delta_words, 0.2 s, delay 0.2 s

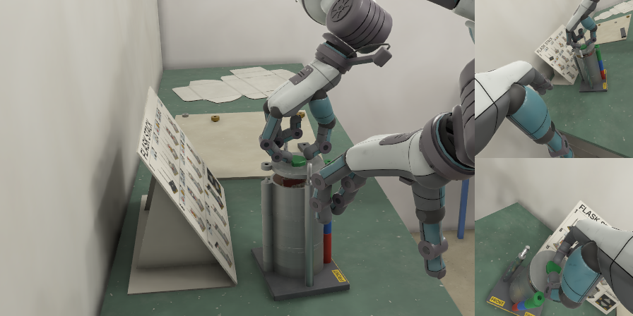R 84 401 1020, 0 100 1, -98 0 -21, 9, tips 24 36 134, 26 76 136, 9 56 79. L 154 359 669, -4 97 23, 69 19 -70, 119, tips 22 14 152, 30 -130 154, 6 -130 154. Base. Camera 620, -1 36 93, 100 4 0

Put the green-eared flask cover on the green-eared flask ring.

R down 5 away 1 tipaway 0 close 9t501513495i502488494m500500500 L right 1 B500500500
